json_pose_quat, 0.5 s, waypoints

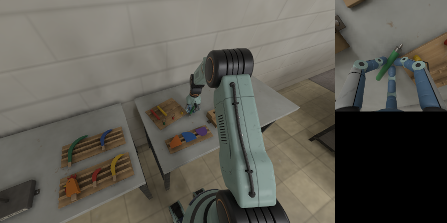R 519 -208 34, 1 -1 -100, 77 64 0, 16, tips 0 -19 146, 12 9 144, -11 9 145. Base. Camera 43 179 720, 59 -26 -76, -40 -91 0
{"arm": {"position": [0.519, -0.208, 0.034], "rotation": [0.009, 0.423, 0.906, -0.002], "gripper": 0.016, "thumb": [0.000, -0.019, 0.146], "index": [0.012, 0.009, 0.144], "middle": [-0.011, 0.009, 0.145]}, "base": [0.000, 0.000, 0.000]}

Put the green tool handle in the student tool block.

{"arm": {"position": [0.508, -0.221, 0.072], "rotation": [0.016, 0.513, 0.851, 0.108], "gripper": 0.001, "thumb": [0.000, -0.014, 0.144], "index": [0.010, 0.006, 0.144], "middle": [-0.009, 0.006, 0.143]}}
